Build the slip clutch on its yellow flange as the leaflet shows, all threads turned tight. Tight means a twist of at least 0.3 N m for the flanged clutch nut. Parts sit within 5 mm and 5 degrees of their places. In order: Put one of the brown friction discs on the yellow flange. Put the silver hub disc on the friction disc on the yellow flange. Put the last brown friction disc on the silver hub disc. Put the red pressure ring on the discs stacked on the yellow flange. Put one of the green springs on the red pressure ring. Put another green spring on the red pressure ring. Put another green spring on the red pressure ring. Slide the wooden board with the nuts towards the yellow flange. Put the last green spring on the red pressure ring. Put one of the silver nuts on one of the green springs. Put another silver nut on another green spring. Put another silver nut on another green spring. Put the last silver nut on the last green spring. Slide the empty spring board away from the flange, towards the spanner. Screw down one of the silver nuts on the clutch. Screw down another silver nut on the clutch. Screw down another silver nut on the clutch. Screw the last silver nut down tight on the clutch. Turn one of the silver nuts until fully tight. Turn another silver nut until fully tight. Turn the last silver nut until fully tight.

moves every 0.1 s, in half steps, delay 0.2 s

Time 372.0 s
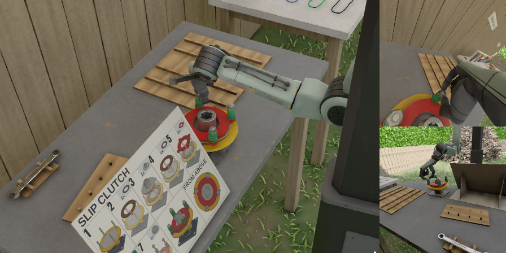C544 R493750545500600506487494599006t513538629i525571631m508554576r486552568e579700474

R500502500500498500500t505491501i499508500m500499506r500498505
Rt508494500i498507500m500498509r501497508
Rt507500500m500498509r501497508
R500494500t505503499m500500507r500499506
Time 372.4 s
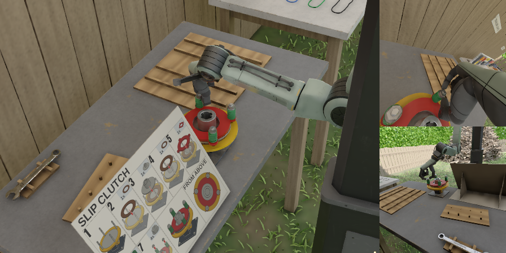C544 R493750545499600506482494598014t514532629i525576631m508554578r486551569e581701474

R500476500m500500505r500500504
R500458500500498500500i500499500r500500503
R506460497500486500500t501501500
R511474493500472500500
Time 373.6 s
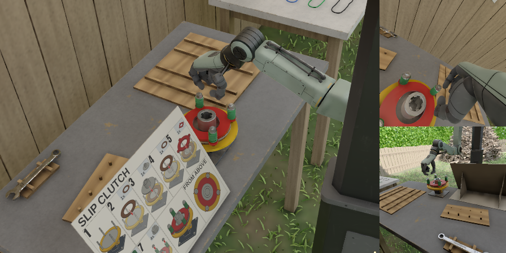C544 R500743540496600505428494569013t522534629i523579631m508552589r487548580e595704470

R521504488500444500500
R523506486498440500500
R523504486498436500500
R523504486500436500500
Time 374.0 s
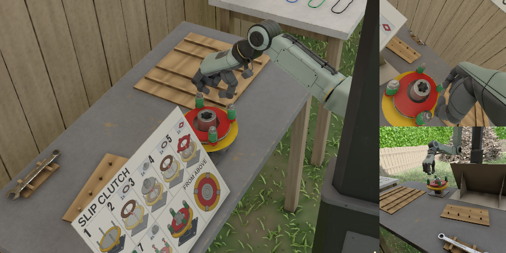C544 R505744537494600503406494533013t522534629i523579631m508552589r487548580e598704471

R525506486500434498500
R525504486498436498500
R523504486498440498500
R519504488498448496500
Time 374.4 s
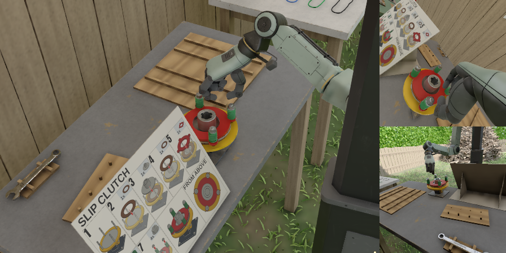C544 R510744534493600500401493484013t522534628i523579631m508552589r487548580e595703477

R515504491498460496500
R511502493500470498500
R507502493500478498500
R504500498498488498500
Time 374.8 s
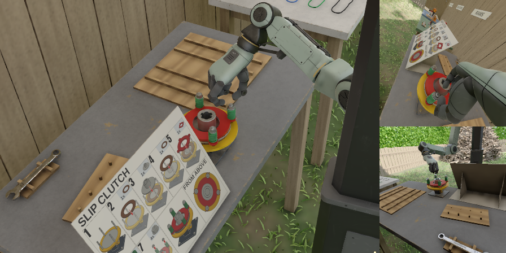C544 R514745531494600497415493448013t522534628i523579631m508552589r487548580e590701484

hold
R502500500500498500500
hold
hold
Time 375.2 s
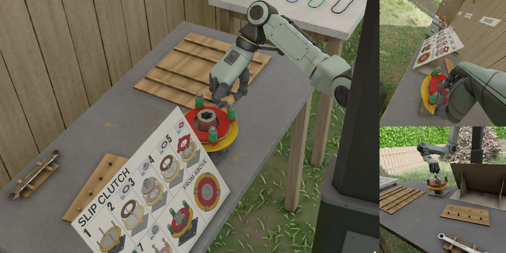C544 R515745530495600496421494439013t522534628i523579631m508552589r487548580e589700487

R500506498500502500500
R498516498500506500500
R498522498
R500522498i500499499
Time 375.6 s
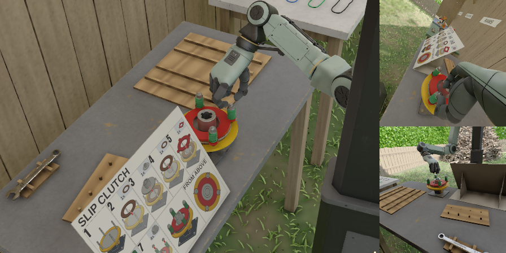C544 R515746530495600496421494439013t522534628i523579631m508552589r487548580e589700486

R502514500t500503500i500496500
R502506500t500504500i501495500
Rt500504500i501495500
Rt500501500i501495500
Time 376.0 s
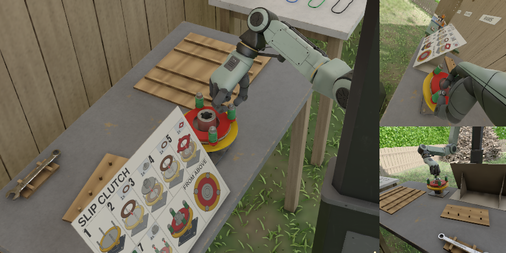C544 R515750530495600496420494440012t522534629i523578630m508552589r487548580e590700485

Rt500498500i500495500
Rt500498500i499500500
Rt501509496i501491495m500500498r500500498
Rt503520491i504483489m500500496r500500496
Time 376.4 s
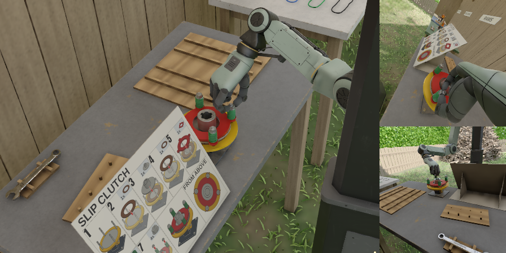C544 R515750530495600496420494440007t522536629i524572631m508552589r487548580e590700485

Rt503526486i505477485
R500500500m500500496r500500496
R500500500500524500500t504527485i505477486m500500496r500500497
R500500502500560500500m500500496r500500497
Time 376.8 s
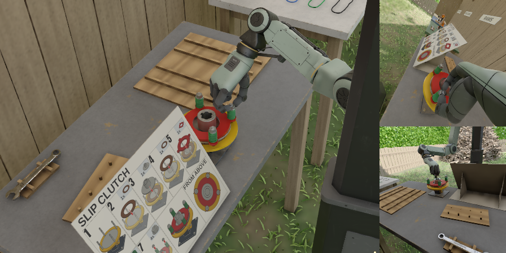C544 R515750530495600496420494441005t522537629i524570629m508552586r487548576e590701485

R500500502500566500500m500500496r500500497
R502500500500552502500m500500496r500501497
R502500500500540502500
R502500500500534500500m500501497r500501497
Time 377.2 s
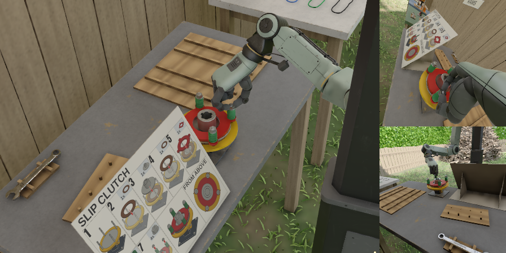C544 R515750530495600498405495470003t521538629i524569630m508552581r487548573e596703477

R502500500500532500500
R502500500500532502500
R502500500500530502500m500501498r500501498
R502500500500532500500
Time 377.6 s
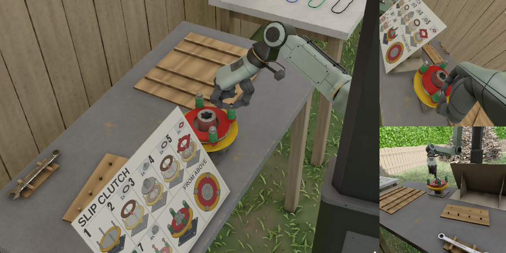C544 R515750531494600500400494498003t521539629i524569630m508553577r487550569e601705469

R502500500500532500500
R502500500500532502500
R502500500500524500500
R502500500500512500500
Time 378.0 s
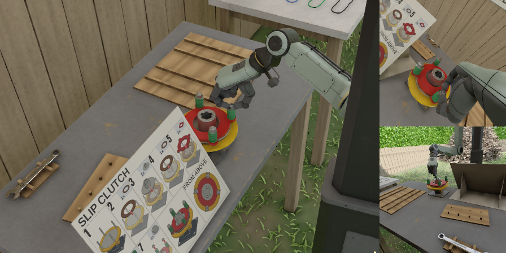C544 R515750531494600501402494521004t521539629i524569630m508554575r487551567e605705464

hold
hold
R502500500500514500500
R502500500500528500500
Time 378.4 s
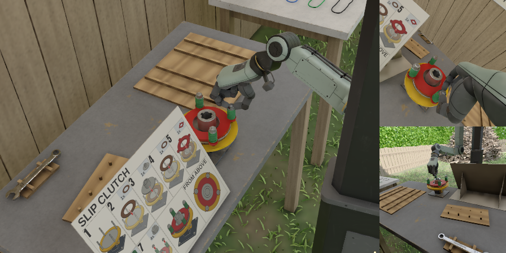C544 R515750531494600501406494532004t520539629i525569630m508554575r487551567e607705462

R502500500500532500500
R502500500500532500500
R502500500500532500500t507525484r499501500
R502500500502530500500
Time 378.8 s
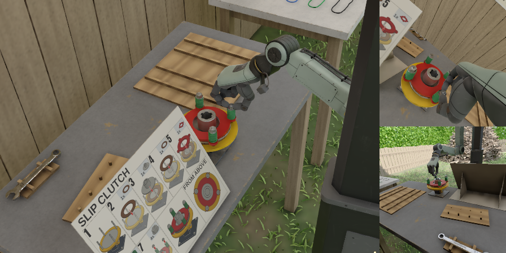C544 R515750531495600502412494547004t520539629i525570630m508554575r487551567e608705460

R502500500502518502500
hold
R502500502500502500500
hold
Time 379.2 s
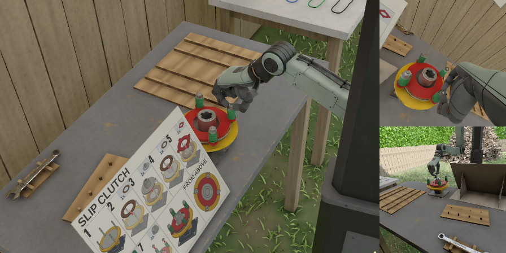C544 R515750531495600504423493563004t519539629i525569630m508554575r486551567e610705458

R502500502500504500500
R502500500500514500500
R502500500500526500500t509525484i504478486
R502500500498532500500
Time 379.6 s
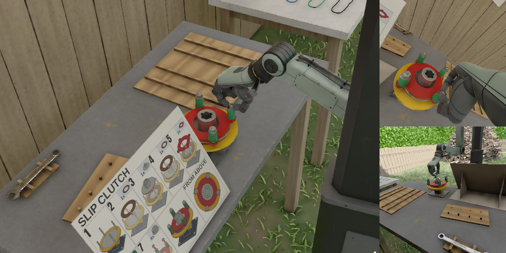C544 R516750531495600504425493565003t519539629i525570630m508554575r486552567e610705458

R502500500500532500500
R502502500500522500500
R502502500498512498500
R502502500498506498500
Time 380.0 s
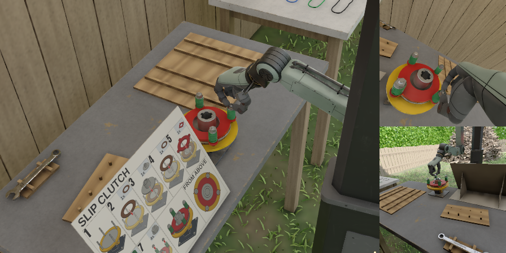C544 R516750531496600506440493580003t518540628i526570631m508554575r486552567e611705458

hold
hold
R502502500500516500500
R502500500500528500500t511525485
R502500500498526498500
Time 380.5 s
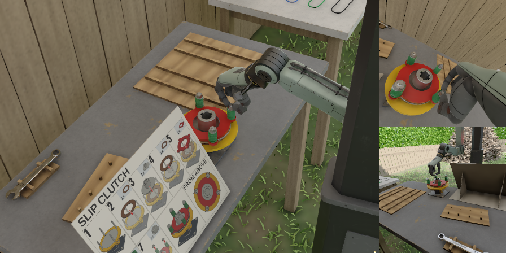C544 R516750531496600505442493581003t518540628i526570631m508554575r486552567e611705459

R502502500498518498500
R502502500500510500500
hold
hold
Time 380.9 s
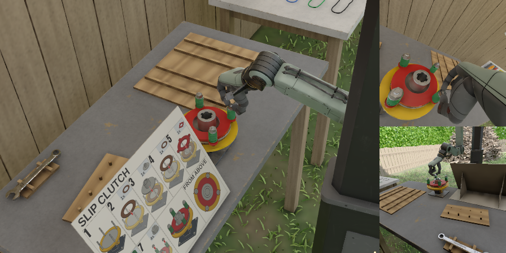C544 R516750531497600506456494590003t518540628i526570631m508554575r486552567e609705460

R504502500498514498500
R506502499498524498500t512525484
R506502499500518498500
hold
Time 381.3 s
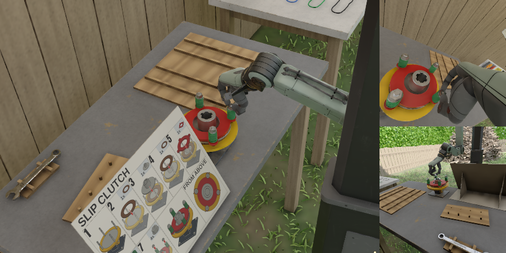C544 R516750531496600506460493592003t518540628i526570631m508554575r486552567e609705460

hold
R506502499500518498500
R506502499500530498500
R506502499500524498500t513528483i504474484
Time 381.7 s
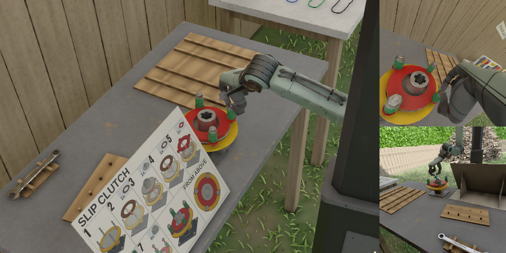C544 R516750531497600506466493594003t518540628i526570631m508554575r486552567e608705460

Ri504475485
R500502498498504500500
R498502498498502500500
Rt508527484i505477486
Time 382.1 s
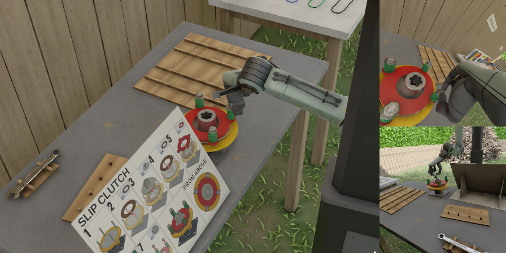C544 R518750531499600507480493598002t523540628i525569631m508554575r486552567e606705461

hold
Rt507521489i504482490
R494502499498492498500t502507497i501493497
R492502497498484498500t500499500i500499500
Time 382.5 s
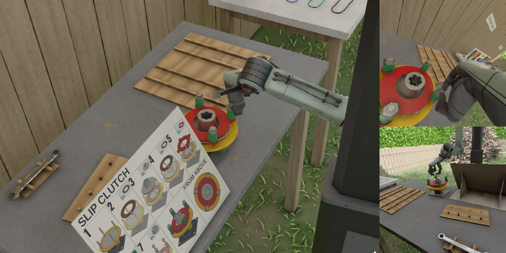C544 R518750531498600507481493598002t523541628i524569631m508554575r486552567e606705461

R490502497498482500500i500501500
R490502497498482500500t500499500
R492502497498484500500t501499500i500501500
R494502497500488500500t502496500i500502499
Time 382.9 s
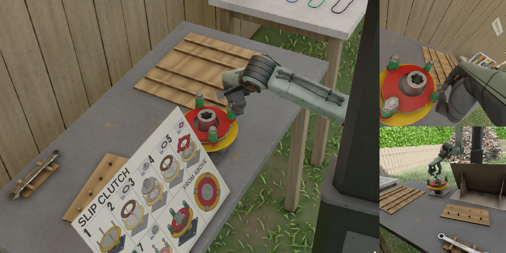C544 R517750531498600506471494596004t522540628i524571631m508554575r486552567e607705461

Rt503492501i499507499m500499504r500499503
Rt503489501i499510499m500499507r500499506
R496498496498498502500t503488502i499507500m499501508r501499506
Ri500502500m499500507r501499507
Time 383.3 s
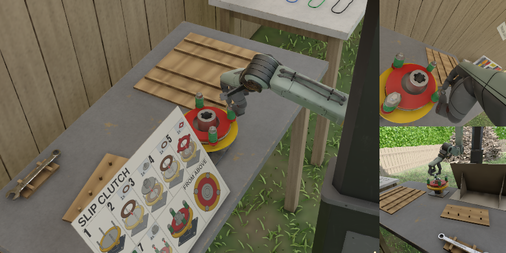C544 R517750531498600506465494594008t521538627i524576630m508553577r486551569e608705460

Rt504490502m500500507r500499506
R499496490t504490501m500499505r500498505
R499476490t505490501m500499504r500499503
R499456488500496502500t503490501i500499500
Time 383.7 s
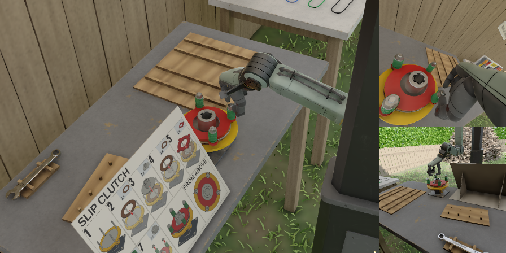C544 R517750532498600505465494594013t521534628i523580630m508553587r486549577e607705461

R491448487500486502500t502499498i501495498m500500499r500500499
R489464487500472502500t499515495i502486494m500500497r500500497
R479486494500458502500t501526490i504479489m500500496r500500496
R472500498500450500500t499497501i499505502m500500502r500500502
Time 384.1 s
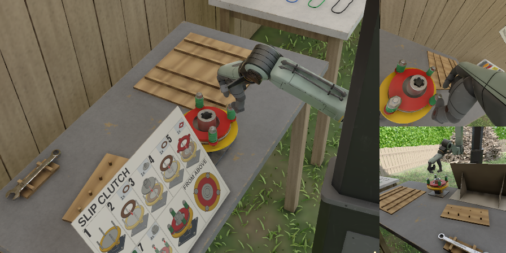C544 R515743530498600505458494591017t524529628i524577629m508552589r487548579e607705461

R470506497500444500500t499492504
R469504493498440500500t498489505m500500503
R469500491498438502500t499497502i499505502
R467500493500438502500
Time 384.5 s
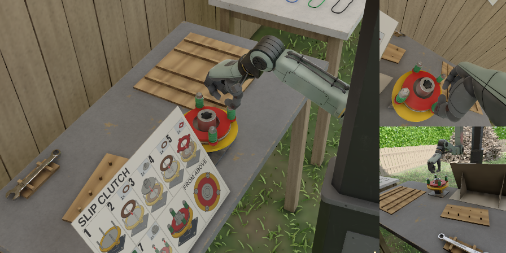C544 R509743529496600504426495567011t523535628i524577629m508552589r487548579e607705461

R467502495500438502500
R465504495498434500500
R463504493498432500500
R463502491498432502500
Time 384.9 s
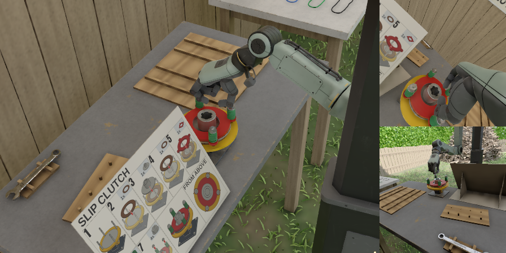C544 R502743527494600502404494526013t522534629i523579630m508552589r487548580e601705466

R465502491498434500500
R465502491500432500500
R463502491500432500500
R463504491498432500500
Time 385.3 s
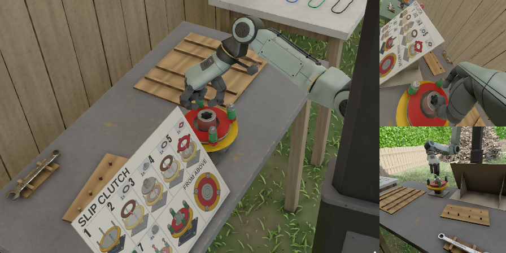C544 R494744525494600499403494475013t522534629i523579630m508552589r487548580e589702478

R463502491498434500500
R465502493498436500500
R467502493500440500500
R469502493500444500500
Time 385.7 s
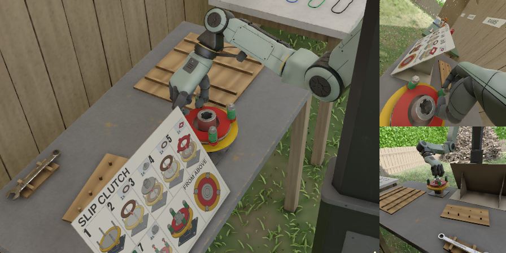C544 R486745523495600496429494430013t522534629i523579630m508552589r487548580e573694492

R473500492500450498500
R479500494500460498500
R486500495500470500500
R490500497500478500500
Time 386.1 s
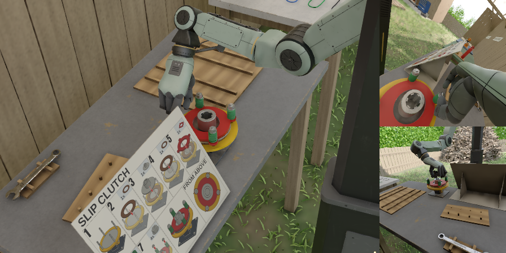C544 R480745521498600494463494407013t522534629i523579630m508552589r487548580e556681502

R494498499500488500500
hold
hold
R500500500500500500500
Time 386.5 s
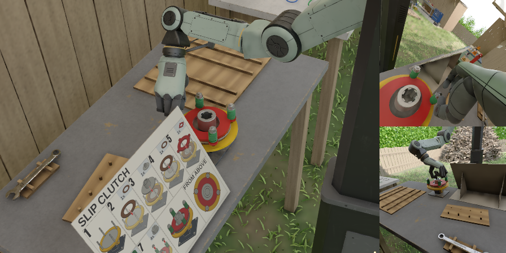C544 R478745521499600494476494403013t522534629i523579630m508552589r487548580e548673505

hold
R500500500
R500506500
R500514500500504500500
R500518498500506500500
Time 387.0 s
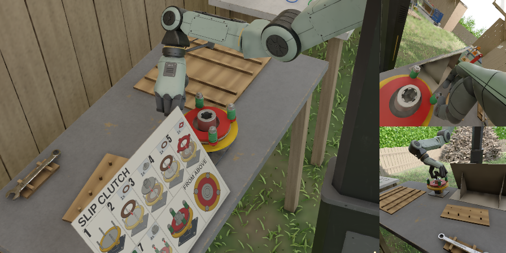C544 R478745521499600494477494403013t522534629i523579630m508552589r487548580e548673505

R502522498
R500518500t500503500i500497500
Rt500505500i500495500
hold
